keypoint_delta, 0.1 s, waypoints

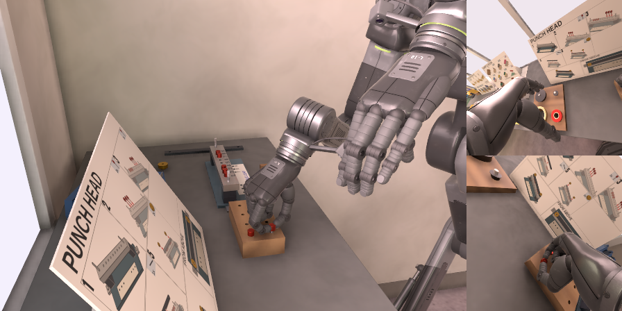R 64 423 623, 0 100 0, -82 0 -58, 2, tips 18 34 106, 18 57 109, 7 44 69, -10 40 61, -21 40 55. L 176 204 437, 0 100 0, 82 0 58, 96, tips 15 12 123, 21 -106 124, 4 -106 125, -13 -107 122, -28 -104 102. Base. Camera 462, -1 40 92, 100 1 0

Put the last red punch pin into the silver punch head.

R500459501496499497504499502t501509496i502489494m500500497r500500497l500500499 L501500501499499500499499500 B500500500
